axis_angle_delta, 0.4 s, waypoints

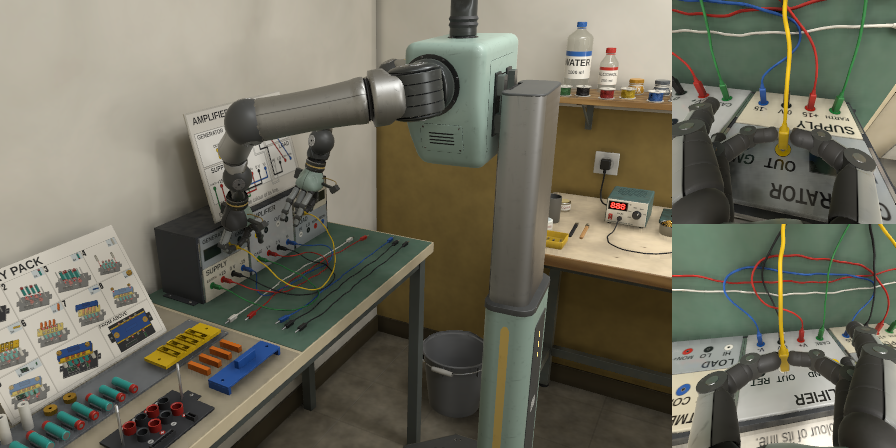R 556 -71 164, 24 14 -96, -3 99 13, 5, tips 0 -12 128, 23 76 145, 0 11 131, -23 76 145. L 632 163 129, 23 -15 -96, 9 99 -13, 12, tips 0 16 128, 23 -78 144, 0 -14 130, -23 -79 145. Base. Camera -407 1434 815, 46 -81 -36, -88 -48 -3

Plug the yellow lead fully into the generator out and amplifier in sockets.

right position: 0.0 0.0 0.0; rotation: -0.37 0.52 -0.77 0.6; gripper: 0.0; thumb: 0.0 0.8 -0.5; index: 0.0 0.0 0.0; middle: 0.0 -1.3 -0.7; ring: 0.0 0.0 0.0
left position: -1.5 -0.1 0.2; rotation: -0.02 0.03 1.00 2.7; thumb: 0.0 -0.1 0.0; index: 0.0 -1.6 -1.0; middle: 0.0 0.0 0.0; ring: 0.0 -1.7 -1.0
base: 0.0 0.0 0.0
